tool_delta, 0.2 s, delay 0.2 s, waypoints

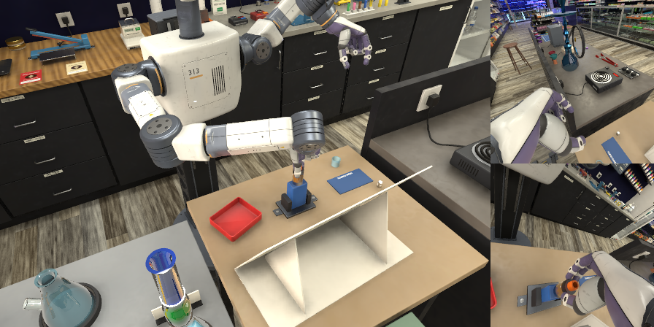R 121 596 687, 1 100 0, 18 0 98, 23, tips 17 28 124, 24 65 125, 6 66 126, -10 43 56, -22 41 51. L 311 413 947, 15 87 -48, -95 0 -30, 31, tips 15 -15 125, 15 -79 125, 6 -43 75, -10 -40 66, -21 -39 60. Base. Camera 743, -3 64 77, 100 4 0

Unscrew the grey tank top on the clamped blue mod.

R498501501500502505504t500497500i500503500m500503500r499500500l501499500 L500499501499500500501t500501500i500500500m500499500r500500500l500500500 B500500500
